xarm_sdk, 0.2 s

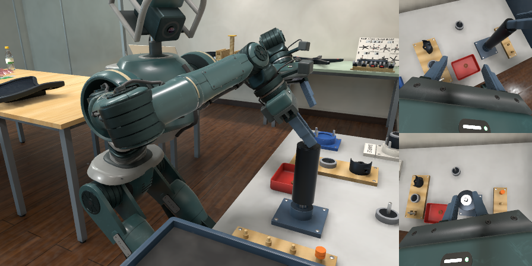R 503 -112 987, 63 14 -77, 25 -97 2, 32. L 437 91 1003, 53 -37 -76, -57 -82 0, 80. Base. Camera 610 -804 1245, -45 82 -35, 88 47 -1
right.set_servo_cartesian([503.2, -111.9, 987.1, 178.6, -39.9, 15.2])
right.set_gripper_position(249)
left.set_servo_cartesian([437.1, 90.7, 1003.2, 179.8, -40.3, -34.7])
left.set_gripper_position(619)
base.move(0.0, 0.0, 0.0)

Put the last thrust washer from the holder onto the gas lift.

right.set_servo_cartesian([503.3, -111.9, 987.3, 178.6, -39.8, 15.2])
right.set_gripper_position(267)
left.set_servo_cartesian([437.1, 90.7, 1003.3, 179.8, -40.3, -34.7])
base.move(-0.2, 0.0, 0.0)
